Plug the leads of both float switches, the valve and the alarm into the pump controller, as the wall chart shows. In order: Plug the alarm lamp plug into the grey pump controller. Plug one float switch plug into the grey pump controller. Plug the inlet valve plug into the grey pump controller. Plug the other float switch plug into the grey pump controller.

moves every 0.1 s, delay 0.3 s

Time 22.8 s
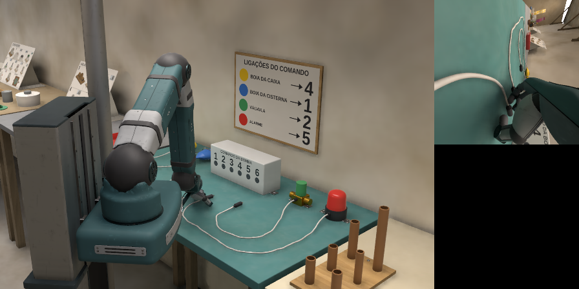C518 R497685652561572534454497589016t516525606i517569608m506544575e476559589

R506501511
R507501510502501501500
R505501507
R503501505501501500500
hold
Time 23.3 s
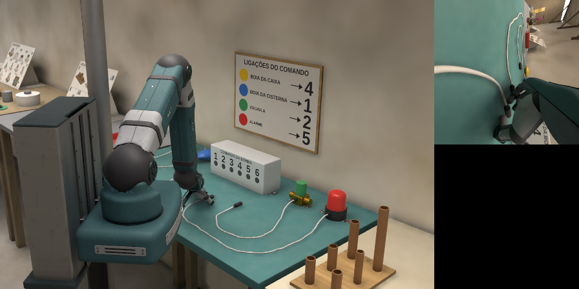C518 R498684655561572534455496589017t517525606i517569608m506544575e476560590

hold
R500501501t501499501
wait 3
R500501501t501505500i501495500
R500501502i500495500
Ri500495500
Ri500495500
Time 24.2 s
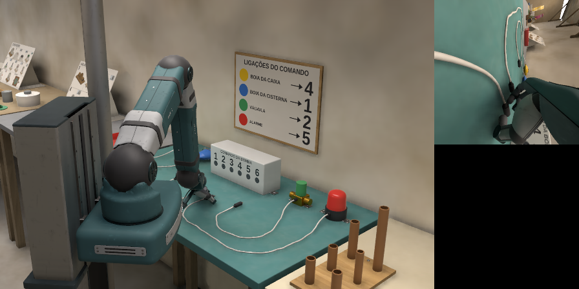C518 R500684657561572534456495590017t517525606i517569608m506544575e477561590

R499502501i501495500
Rt500497500i500495500
Ri501495500
R500502500i501495500
R500503499500500500500i501495500
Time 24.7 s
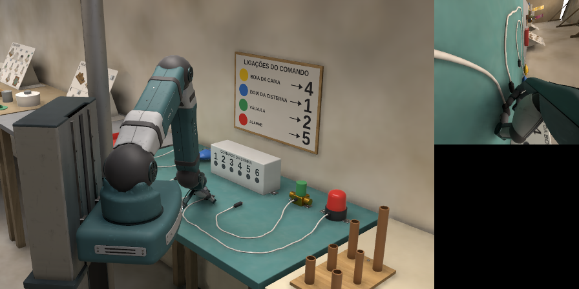C518 R500685658561572534456495590008t517529606i518561608m506544575e477561590

Ri500495500
Ri500495500
Ri501495500
Ri501495500
Ri500499499
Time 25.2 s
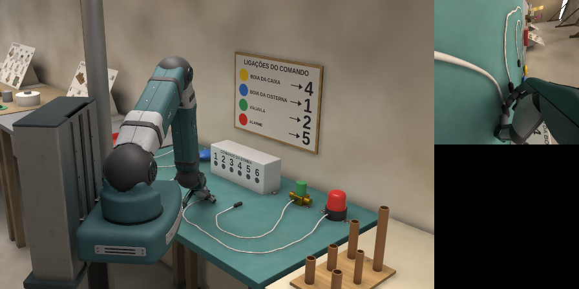C518 R500684658561572534456494590009t517526606i518558608m506544575e477561590

Rt501504499i501496497m500500498
R500500499t501508498i501492496m500500497
R499494500499499499500t502510497i502490495m500500497
R501483502497497497500t501507497m500500497
R504473502493496495500t500504498i502492496m500500497
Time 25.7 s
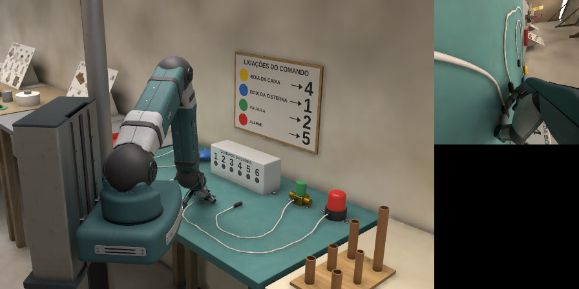C518 R500685658561572534456494590006t517528605i519555607m506544574e477561590

R510474505489494493500t499501498i501493497m500500497
R516483508487493492500i500493496m500500497
R521493511485492491500m500500497
R524497512485492492500t499503498m500500497
R526499512485492492500m500500497
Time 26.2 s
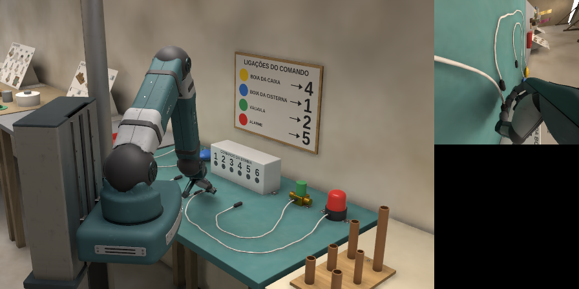C518 R503675659564570530450509586003t518531607i520555609m506544569e476552585

R527500513485491493500t499504497i501492495m500500497
R529501516487493494500t500505497i502491495m500501498
R532500520490495496500t499506496i502490494m500501498
R529501520493498498500t499507495i502489493
R523501517t499507495i502488492
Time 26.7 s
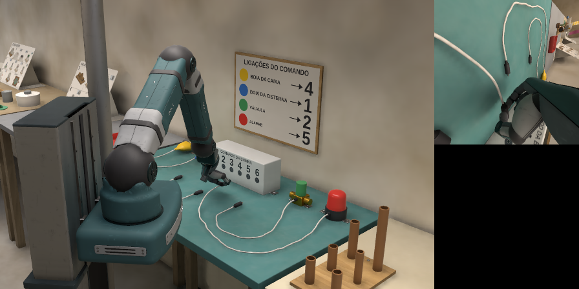C518 R514674665570568523442535573004t518531607i519555608m506544564e479554585

R515501511
R508500506t500505496i500489493
R503500502500500500500t500502497i501491495
Rt499500498i501493496
Ri502492495
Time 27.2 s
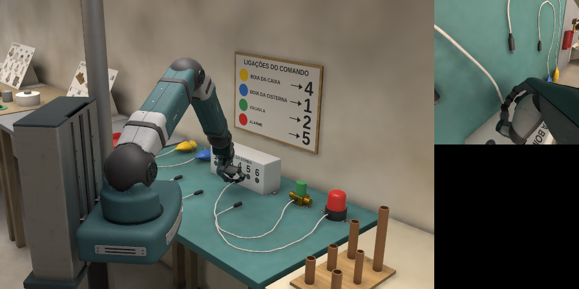C518 R527675674572567518441545567003t517532607i519556609m506545563e485563588

R500499500t499501498
hold
hold
R503499502
R505498503
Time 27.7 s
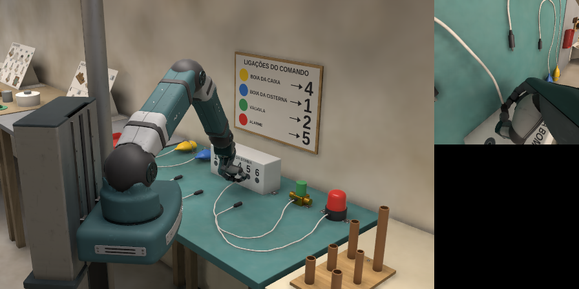C518 R528675674572567518441545567004t518530607i519555608m506545562e485563589

R505499503
R504499503499500500500
R503500502
R502500502
hold
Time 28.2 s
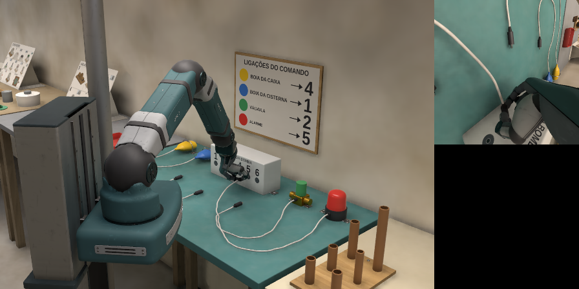C518 R529674675572567518441545567004t518531607i519555608m506545562e486564589

hold
Rt499504497i501493496
Rt499505497i501492496
Rt499508496i502489494m500500501
R500500501t499514492i502484489
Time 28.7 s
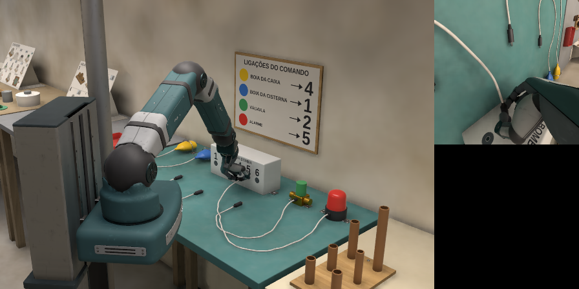C518 R530674676572567517441546566005t518530607i520555608m506545562e486565589

R501500501t500519488i505480485
R502499502i505479484
R503499503t500518487
R504499503m500500499
R505499504
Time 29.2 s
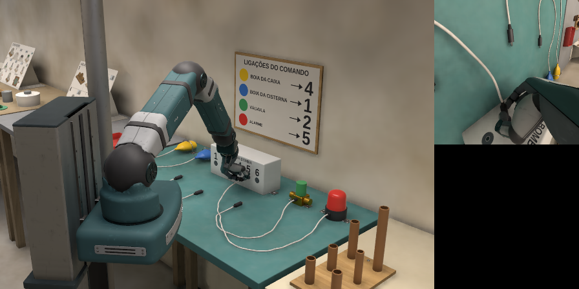C518 R530674676572567517441546566004t519531608i519555609m506545563e486565589

R506499505
R507499506500500499500
R507499506
R507499506
Rt498518488i505480486
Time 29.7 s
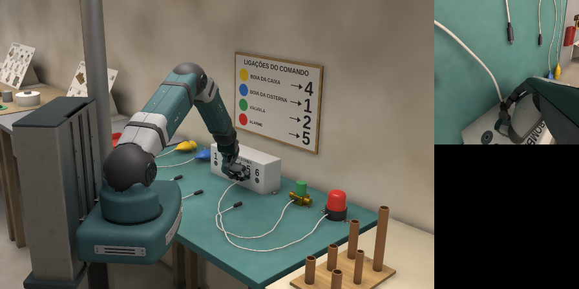C518 R531674676572567517441546566003t521532608i519555609m506545562e486566589

hold
hold
R504498504
R504497503
R503496502
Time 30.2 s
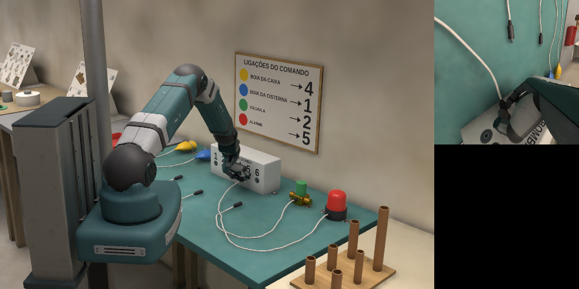C518 R532674677572567517441547566002t523533607i519555608m506545562e487567590

R503496501
R503496502
R504496503
R505496503
R506496504
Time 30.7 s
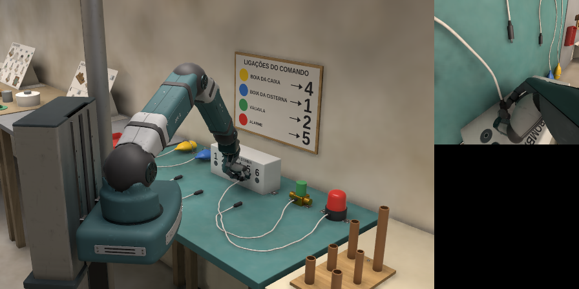C518 R532674677572567517441547566002t523533607i519555609m506545562e487566589

R507496505
R508496505
hold
hold
R506497504
hold
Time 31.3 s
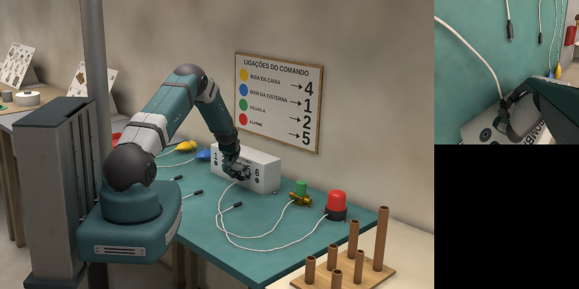C518 R532674677572567517441547565002t525533606i518556609m506545562e487567589

hold
R504498503t497516492i504481487
R502499502t498507496i502491495
R501499501501500500500t500499500i500501500
R500500500t500497500i499502500
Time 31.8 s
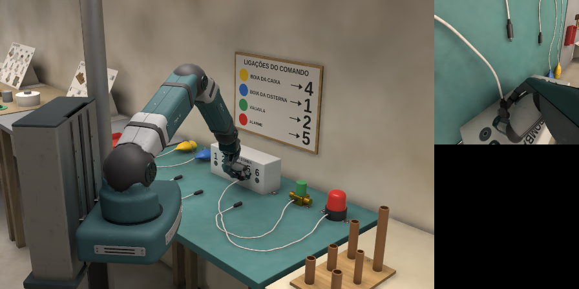C518 R532673677572567517441547566002t525533606i519556609m506545562e487567589

R500501500t500495501i499504500
R499501499t497491500i498513499m500499504
R497501497t494491501m500498507
R494500495t494498500i499507499m500498508
R492501493t496502500i500501500m500500506
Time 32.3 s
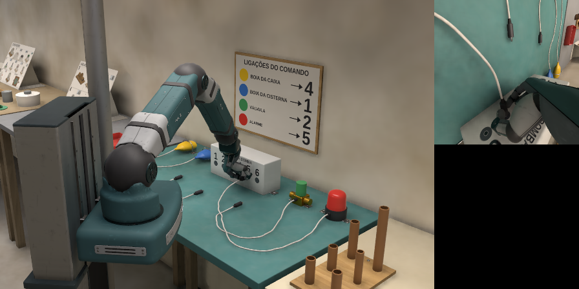C518 R532674677572567517441547566010t524528607i518562609m506544563e487566589

R492502491i500499500m500501505
R494502491t498501500i500499500
R495501493
R497500496500501500500m500500501
hold
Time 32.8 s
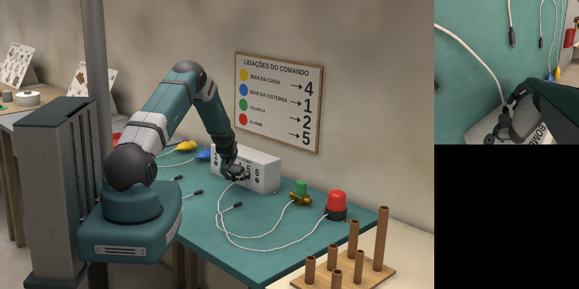C518 R529674674572567518441546566015t518526607i517568608m506543573e486563588

R500500500500500500500
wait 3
Rt501505500i501495500
R500499499
Ri501495500
Ri500495500
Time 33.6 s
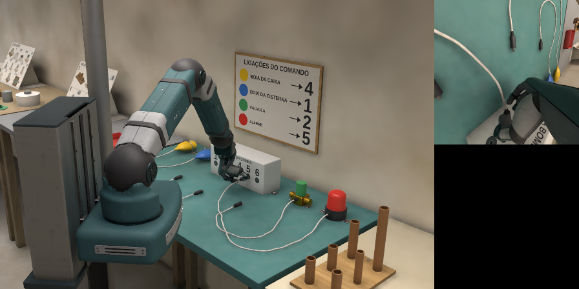C518 R528675673572567518441546566015t517526607i517568608m506543574e485563588

Rt500501499i500495500
R501499500t500502499i501495500
Rt500503500i501495500
Rt500504500i501495500
Rt500504500i500495500
